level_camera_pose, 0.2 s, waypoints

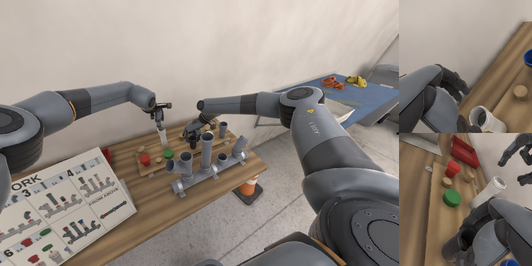R -36 534 546, 0 100 0, -100 0 4, 32, tips 15 23 123, 26 70 124, 6 71 124, -13 40 61. L -207 431 570, -1 100 0, 15 0 -99, 56, tips 17 -11 124, 27 -83 125, 6 -83 125, -13 -40 66. Base. Head -19 41. Camera 613, 0 66 75, 100 0 0
R491633387500600500400500504032t500500500i500500500m500500500r500500500 L448608392499600500515500401056t500500500i500500500m500500500r500500500 B500500500 E500500

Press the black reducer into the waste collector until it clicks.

R492625386500600499400500504017t506542482i498476492m500477491r500500498
